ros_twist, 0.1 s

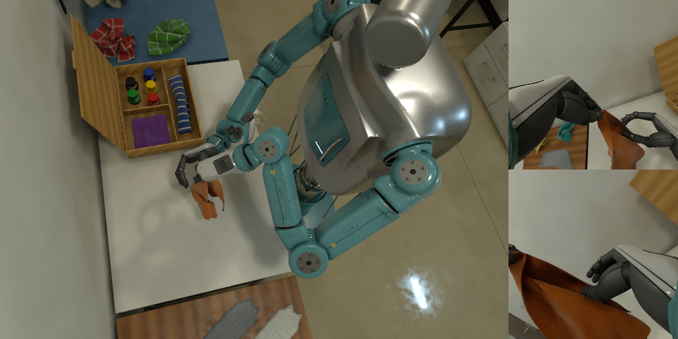R 506 54 271, 25 96 10, 97 -25 0, 17, tips 15 31 124, 21 63 125, 4 63 125. L 478 85 408, 23 -18 -96, -95 -27 -18, 0, tips 15 -40 125, 19 -52 126, 5 -45 125. Base. Camera 531 404 1275, -20 -33 -92, -96 23 12

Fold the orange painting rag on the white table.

right_twist: {linear: {x: -0.005, y: 0.001, z: -0.060}, angular: {x: -0.04, y: -0.05, z: 0.00}}
right_gripper: {position: 0.010}
right_thumb: {thumb_x: 0.000, thumb_y: 0.000, thumb_z: 0.000}
right_index: {index_x: 0.000, index_y: 0.000, index_z: 0.000}
right_middle: {middle_x: 0.000, middle_y: -0.016, middle_z: -0.005}
left_twist: {linear: {x: 0.000, y: 0.000, z: 0.000}, angular: {x: 0.00, y: 0.00, z: 0.00}}
left_gripper: {position: 0.000}
left_thumb: {thumb_x: 0.000, thumb_y: 0.000, thumb_z: 0.000}
left_index: {index_x: 0.000, index_y: 0.000, index_z: 0.000}
left_middle: {middle_x: 0.000, middle_y: 0.000, middle_z: 0.000}
cmd_vel: {linear: {x: 0.000, y: 0.000}, angular: {z: 0.00}}
